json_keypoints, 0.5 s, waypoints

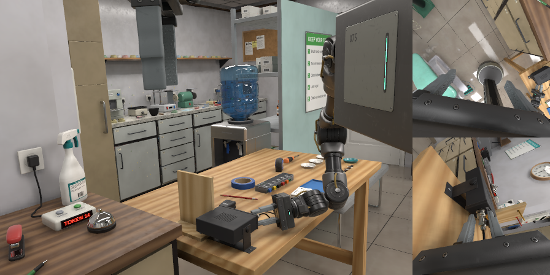R 316 -346 64, 97 22 -11, 14 -11 98, 29. L 497 302 535, 0 0 -100, 0 -100 0, 110. Base. Camera 444 682 535, 2 -98 -19, -100 -1 -5
{"right": {"points": [200.0, -372.2, 77.1, 313.2, -343.6, 40.1, 319.8, -349.0, 87.9]}, "left": {"points": [496.6, 302.0, 654.6, 496.5, 236.9, 534.7, 496.5, 366.9, 534.6]}, "base": [0.0, 0.0, 0.000]}

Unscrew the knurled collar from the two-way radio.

{"right": {"points": [220.8, -390.1, 120.1, 303.7, -335.5, 48.4, 332.2, -359.2, 79.8]}, "left": {"points": [497.1, 301.6, 654.5, 497.0, 236.6, 534.5, 497.0, 366.6, 534.5]}, "base": [0.1, 0.0, 0.001]}
